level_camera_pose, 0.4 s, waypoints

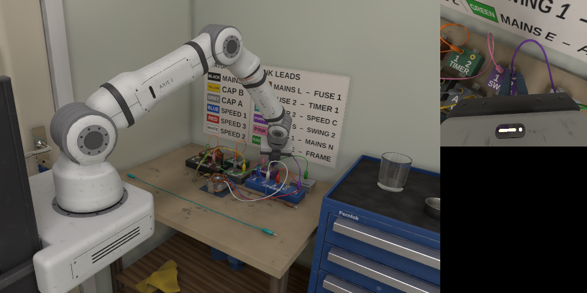R 221 535 1238, 6 82 57, 100 0 -10, 11. Base. Camera 602, 1 36 93, 100 -3 0
R555634560506582557600500490011 B500500500

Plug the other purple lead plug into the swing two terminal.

R555636560505582556600500490000
